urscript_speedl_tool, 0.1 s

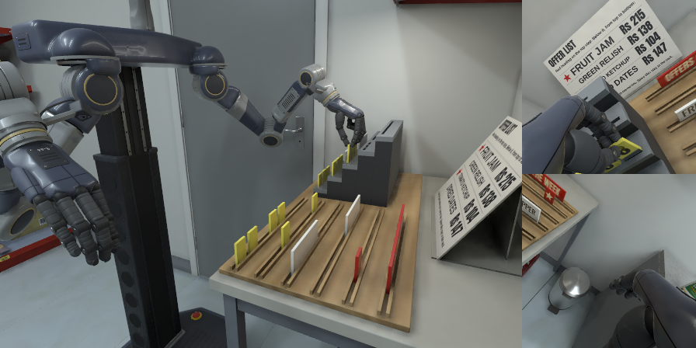R -258 203 383, 0 100 0, 88 0 -47, 96, tips 15 -12 123, 21 106 124, 4 106 125, -13 107 122, -28 104 102. L 267 184 910, 7 100 -4, -88 8 46, 2, tips 15 -38 124, 24 -54 126, 6 -55 125, -10 -42 56, -22 -42 51. Base. Camera 378, -1 29 96, 100 3 0

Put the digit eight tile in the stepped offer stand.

speedl(in_tool([0.000, 0.000, 0.000, 0.00, 0.00, 0.00]), a=5) # right
rq_move(0) # right
set_thumb([0.000, 0.000, 0.000]) # right
set_index([0.000, 0.000, 0.000]) # right
set_middle([0.000, 0.000, 0.000]) # right
set_ring([0.000, 0.000, 0.000]) # right
set_little([0.000, 0.000, 0.000]) # right
speedl(in_tool([0.009, 0.010, 0.005, 0.00, 0.00, 0.00]), a=5) # left
rq_move(255) # left
set_thumb([0.000, 0.000, 0.000]) # left
set_index([0.000, 0.000, 0.000]) # left
set_middle([0.000, 0.000, 0.000]) # left
set_ring([0.000, 0.000, 0.000]) # left
set_little([0.000, 0.000, 0.000]) # left
set_base([0.000, 0.000, 0.00])
